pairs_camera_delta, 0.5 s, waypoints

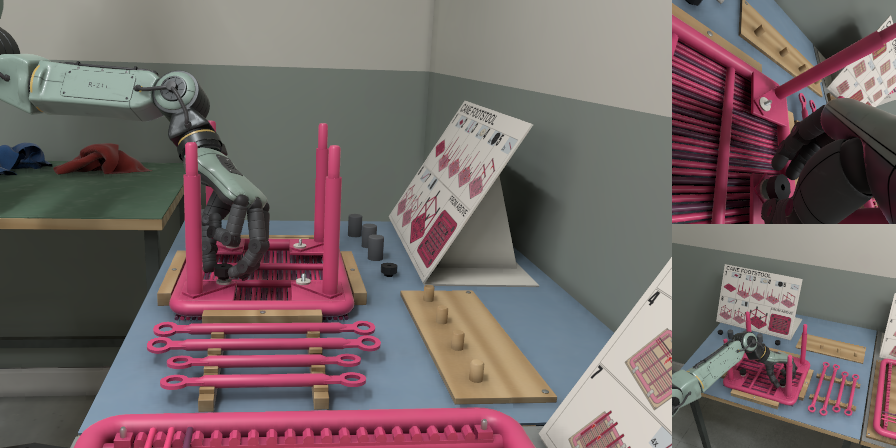R -160 58 949, -18 98 -2, 87 15 -46, 33, tips 19 30 149, 31 82 150, 8 82 150, -13 49 79. Base. Camera 372, 3 -96 -27

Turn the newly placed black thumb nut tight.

position x=+7 y=+1 z=+2 rotation rx=-5.1 ry=-7.3 rz=+0.8 thumb thumb_x=+0 thumb_y=+0 thumb_z=+0 index index_x=+0 index_y=+0 index_z=+0 middle middle_x=+0 middle_y=+0 middle_z=+0 ring ring_x=+0 ring_y=+0 ring_z=+0 | base forward=+0 left=+0 turn_left=+0.0
